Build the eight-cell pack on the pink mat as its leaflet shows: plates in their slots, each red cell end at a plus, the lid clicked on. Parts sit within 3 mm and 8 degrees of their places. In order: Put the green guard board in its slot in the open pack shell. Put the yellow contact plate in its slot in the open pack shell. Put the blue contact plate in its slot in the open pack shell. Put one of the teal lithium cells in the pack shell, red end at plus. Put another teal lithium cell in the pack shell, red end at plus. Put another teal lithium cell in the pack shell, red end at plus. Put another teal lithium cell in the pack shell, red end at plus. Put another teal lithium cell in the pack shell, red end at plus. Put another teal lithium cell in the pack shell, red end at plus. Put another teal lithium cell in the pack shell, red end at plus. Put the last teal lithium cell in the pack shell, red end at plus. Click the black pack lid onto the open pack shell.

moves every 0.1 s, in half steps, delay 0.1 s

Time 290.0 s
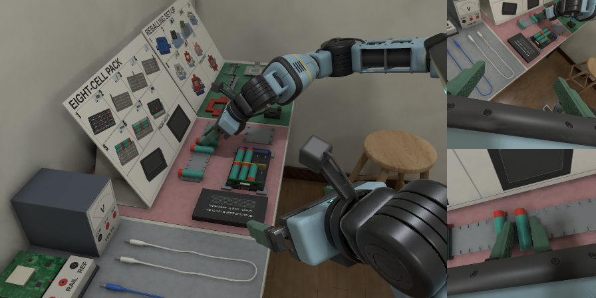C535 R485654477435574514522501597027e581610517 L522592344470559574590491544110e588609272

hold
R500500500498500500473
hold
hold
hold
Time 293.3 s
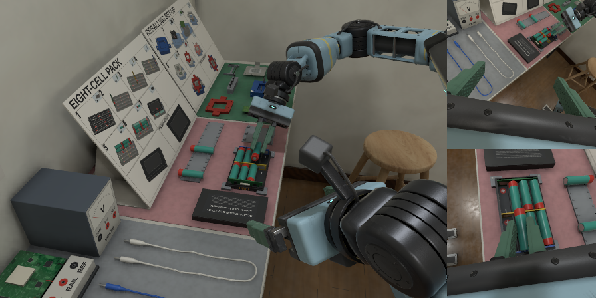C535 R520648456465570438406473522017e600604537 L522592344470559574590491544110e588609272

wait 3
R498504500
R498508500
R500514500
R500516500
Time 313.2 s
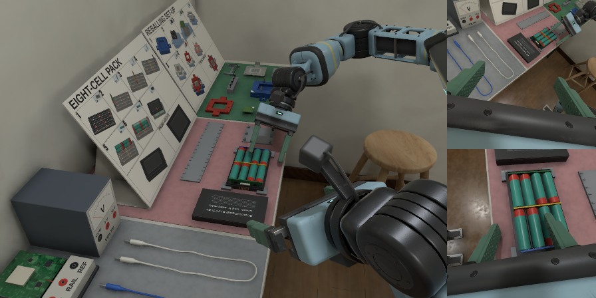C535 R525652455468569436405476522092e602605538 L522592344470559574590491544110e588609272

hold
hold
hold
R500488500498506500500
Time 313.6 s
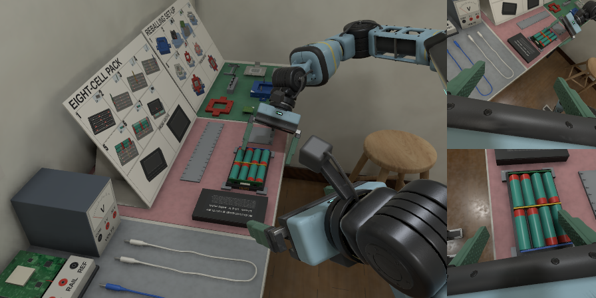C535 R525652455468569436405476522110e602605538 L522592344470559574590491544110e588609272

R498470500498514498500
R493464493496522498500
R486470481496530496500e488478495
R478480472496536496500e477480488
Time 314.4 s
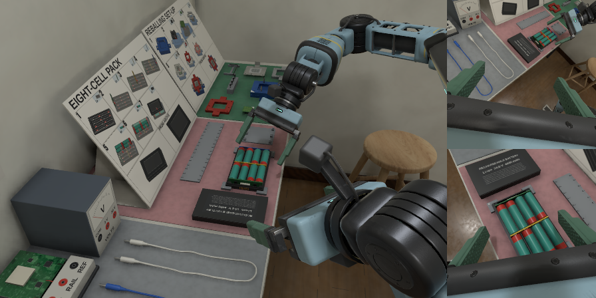C535 R518644446447568449421483559110e594601533 L522592345470560574590491544110e588609272

R473496464494538497500
R471498462494538497500
R473498464494538498500
R473498464496536498500e458514447
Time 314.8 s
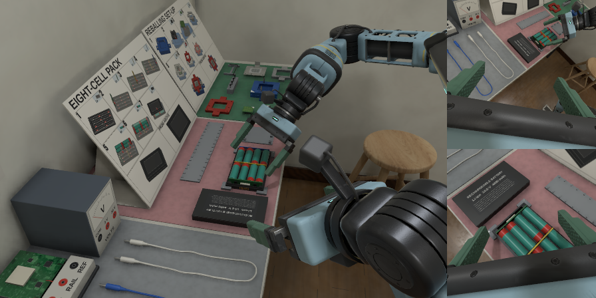C535 R512643438437567462440488579110e586606524 L522592344470560574590491544110e588609272

R475498464496536496500e457510443
R473496464494538497500e459512437
R475498464494538497500e460512433
R475498464496536496500e462508429
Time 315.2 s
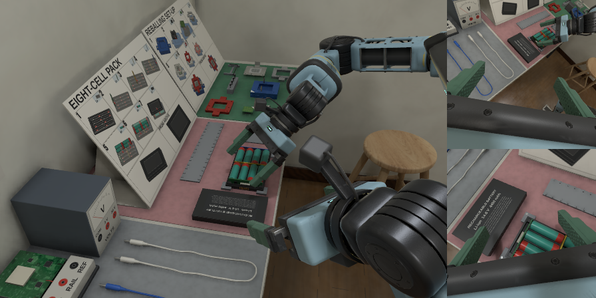C535 R506643430430568478464493593110e577609510 L522592344470560574590491544110e588609272

R475498464496536496500e466506427
R475498464494536498500e468502422
R475498464494536498500
R475500464496536496500
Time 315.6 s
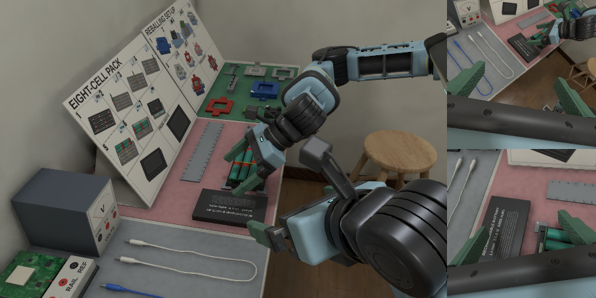C535 R501643422428570495491498600110e570610493 L522592344470560574590491544110e588609272

R475504464496536496500
R479512468496532498500
R484514477496524498500e491496445
R491512487498514498500e495492468
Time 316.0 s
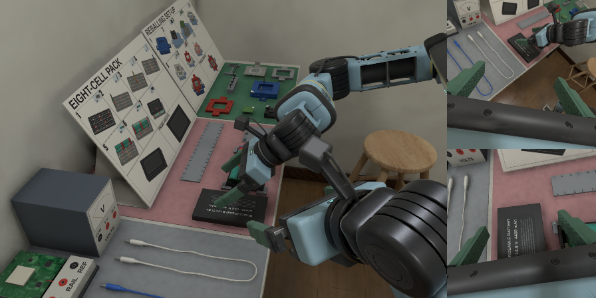C535 R496645415431572511517501599110e567610477 L522592344470560574590491544110e588609272

R496504494
hold
hold
R500506502500500502493
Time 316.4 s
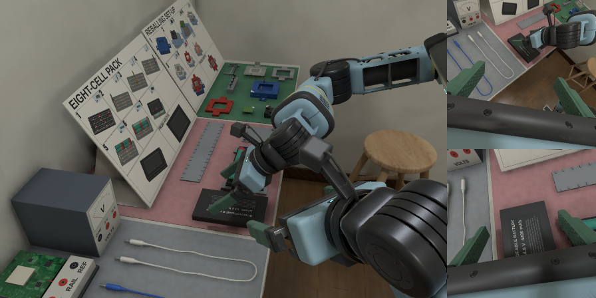C535 R495646413432572513521501598110e566609475 L522592344470559574590491544110e588609272

R500516502500502502500e498494502
R500538502e498494500
R500550500
R502540500
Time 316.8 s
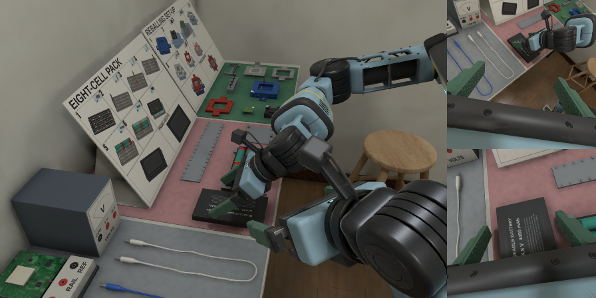C535 R495653414432572514522501598103e566610475 L522592344470559574590491544110e588609272

R502522500
R500508500
hold
R500500500
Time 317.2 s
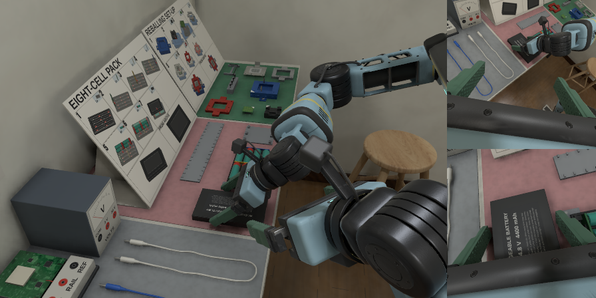C535 R495656414432572514522501598103e567611475 L522592344470559574590491544110e588609272

hold
R500500500500500500460
R500500500500500500460
R500500500500500500460
R500500500500500500490
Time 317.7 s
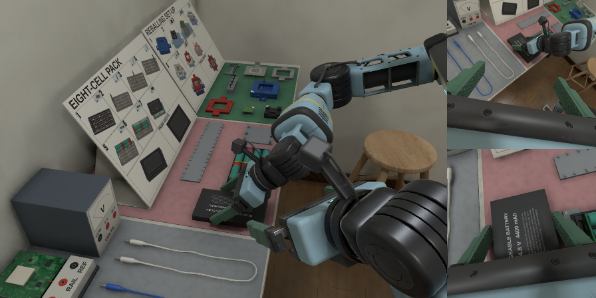C535 R495656414432572514522501598093e567611475 L522592344470559574590491544110e588609272

R500496500500498500490
R500476500500494500490
R500454502500486500500
R505452510500474500500
R509464517500466500500
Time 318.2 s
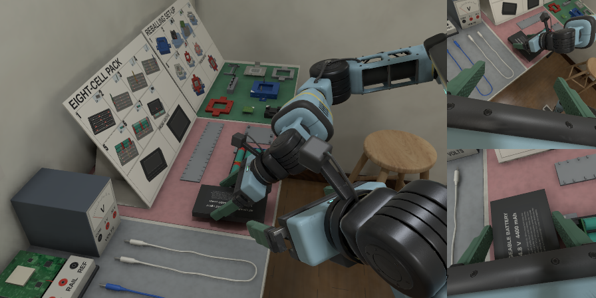C535 R495649414431572508514501599093e566608481 L522592344470559574590491544110e588609272

R512478523500464500500
R514488525500464500500
R514496527500462498500
R514498529500462498500
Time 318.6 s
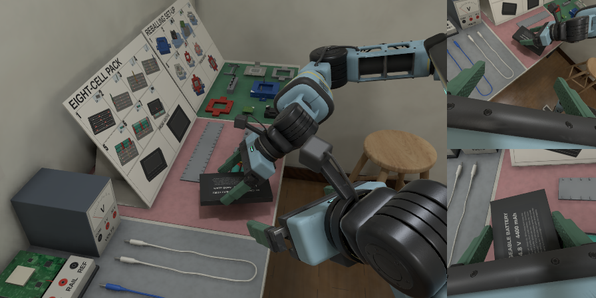C535 R498645419431571489486501599093e570606497 L522592344470559575590491544110e588609272

R514498529500462500500e525490566
R516500529500462500500e527488562
R516502529500464500500e529488558
R516502529500464500500
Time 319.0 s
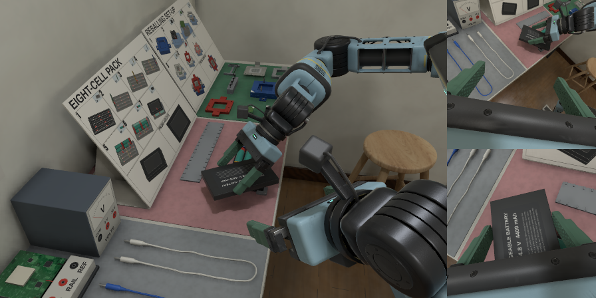C535 R502644426437571470458501591093e576604510 L522592344470559574590491544110e588609272

R516502529500462500500
R516502529500462498500
R517502531500462498500
R517500531500462500500
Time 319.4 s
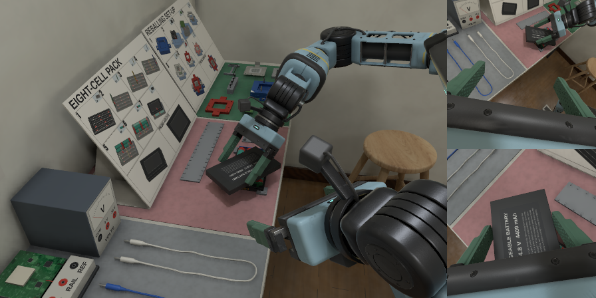C535 R505645432448571453434501575093e582601520 L522592344470559574590491544110e588609272

R517500531500462500500
R516502529500462500500
R518504529500462500500
R521504532500462500500
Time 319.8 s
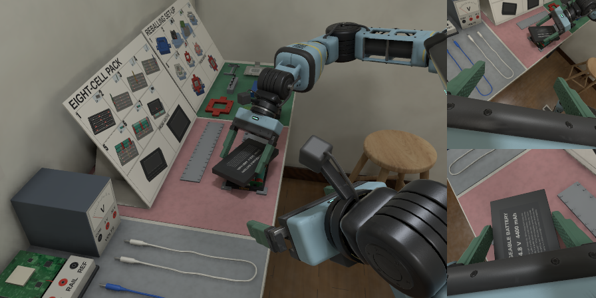C535 R509645439463571440416501554093e586602525 L522592344470559574590491544110e588609272

R521506534500462500500
R521510538500462500500
R521514534500470500500
R516516529500480500500
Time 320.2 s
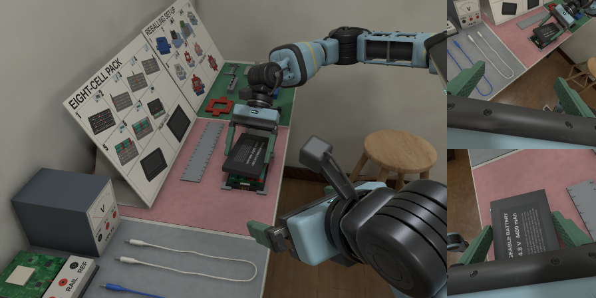C535 R513646447480570432404501529093e589607527 L522592344470559574590491544110e588609272

R509510515500490500500
R502504506
hold
hold
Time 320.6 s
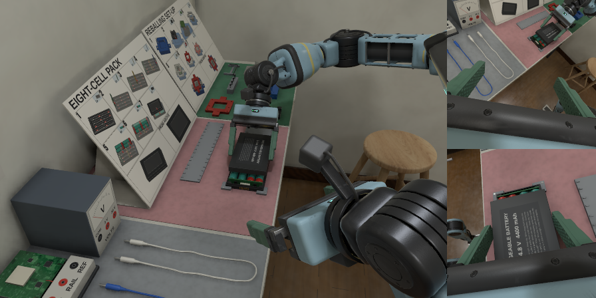C535 R515648450485570430403501522093e590608527 L522592344470559574590491544110e588609272

R497500490
R494500478
R493500468
R491502465502500500500
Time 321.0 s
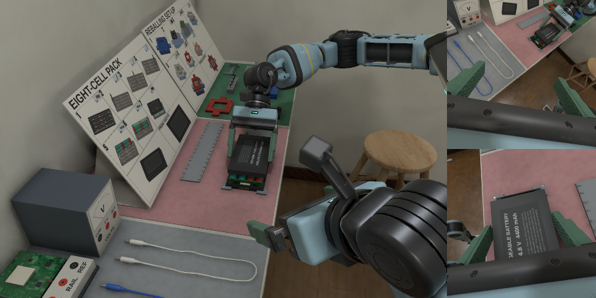C535 R514648446485570430403501522093e588608525 L522592344470559574590491544110e588609272

R494508472
R497512484
R498512496
R500508500
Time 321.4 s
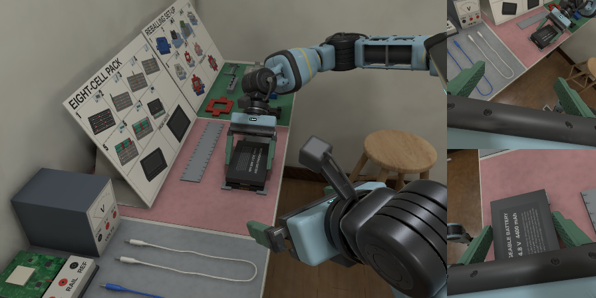C535 R513650442485571431403501522093e585609523 L522592345470560574590491544110e588609272

R500508500
R500508500
R500512500
R500516500
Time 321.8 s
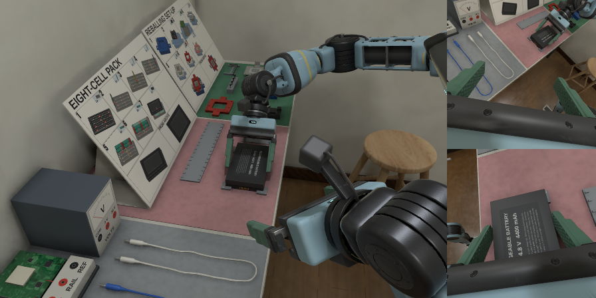C535 R513652442485571431403501522093e586610522 L522592344470559574590491544110e588609272

R500520500
R500526500
hold
R500526500
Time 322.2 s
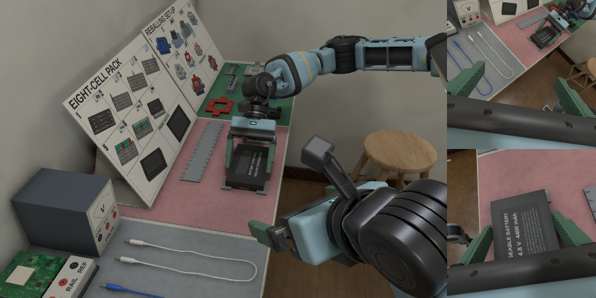C535 R513652442484570430403501522093e586610522 L522592344470559574590491544110e588609272

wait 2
R500514500
R500504500
R500498500
R500492500
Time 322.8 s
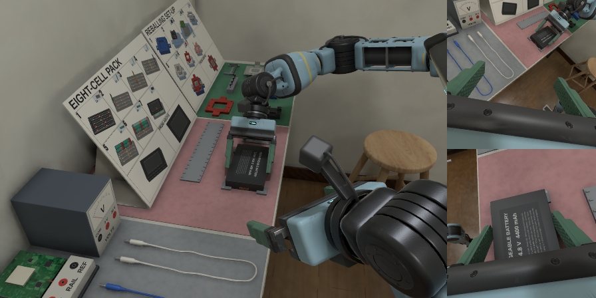C535 R513652442485570430403501522093e586610522 L522592345470559574590491544110e588609272

hold
hold
hold
R500498500
R500502500
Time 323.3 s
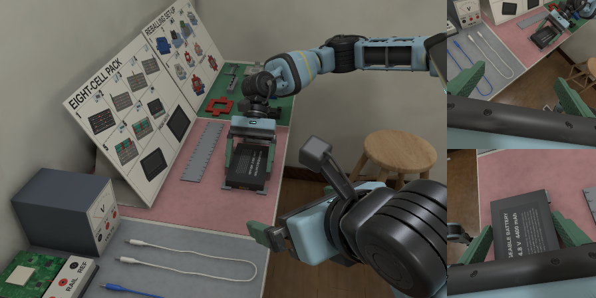C535 R513652441485571431403501522093e585610522 L522592344470559574590491544110e588609272

hold
R500500500
hold
hold
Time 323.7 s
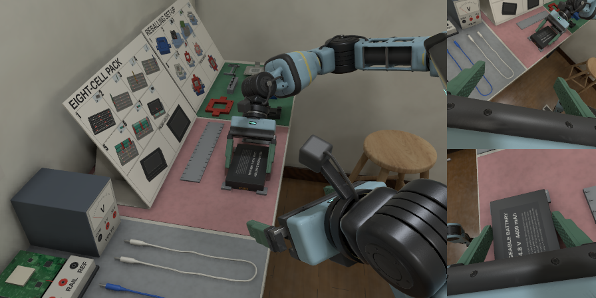C535 R513652441485570431403501522093e586610522 L522592345470559574590491544110e588609272

R500500500500498500517
hold
hold
hold
R500490502
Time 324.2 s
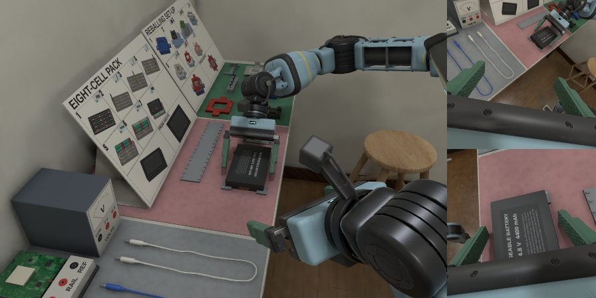C535 R513652441485570430402501522110e585610522 L522592344470559574590491544110e588609272

R500470502
R505448512e505468516
R517436533
R526436554
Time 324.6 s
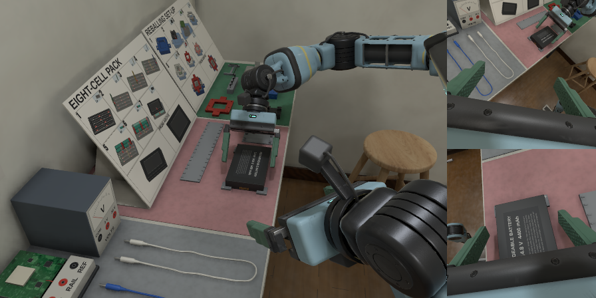C535 R514644443485570431402501522110e587604526 L522592344470559574590491544110e588609272

R531444566
R534450569500500498500
R534454571
R529458564
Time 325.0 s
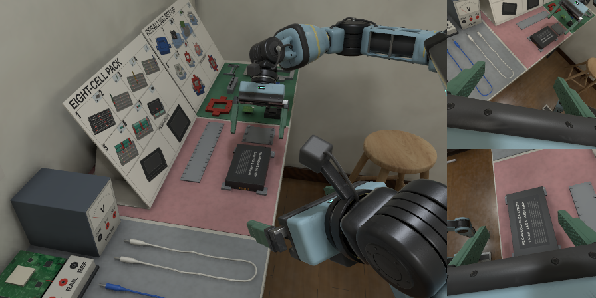C535 R522630460485571431402501522110e597599536 L522592344470559575590491544110e588609272

R524470546
R514484527
R505494512
hold
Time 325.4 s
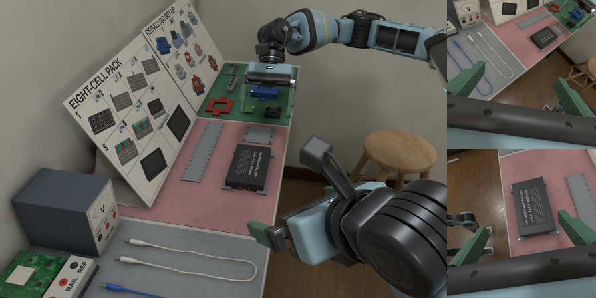C535 R525626467485571431402501522110e602598539 L522592345470559574590491544110e588609272

hold
hold
hold
hold
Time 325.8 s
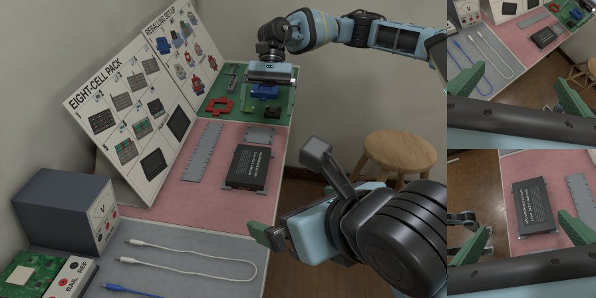C535 R525626467486571431402501522110e602598539 L522592344470559574590491544110e588609272

hold
hold
hold
hold
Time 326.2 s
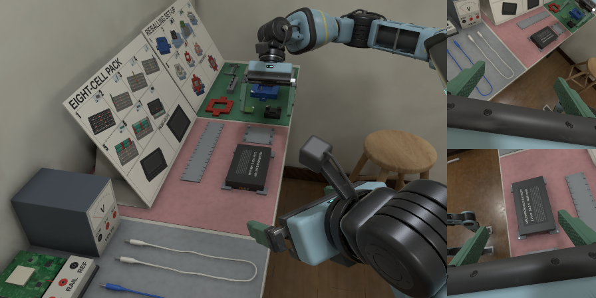C535 R525626467486571431402501522110e601598539 L522592344470559574590491544110e588609272

done
